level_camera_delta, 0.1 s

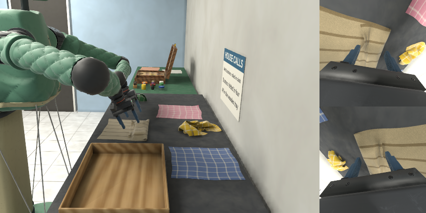R -138 512 1372, 42 91 6, -91 42 0, 70. L -138 512 1550, 41 91 -6, 91 -41 0, 70. Base. Camera 1431, 1 29 96, 100 -2 0

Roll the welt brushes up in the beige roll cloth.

R512494503504498516504 L511494497495502516504 B500500500
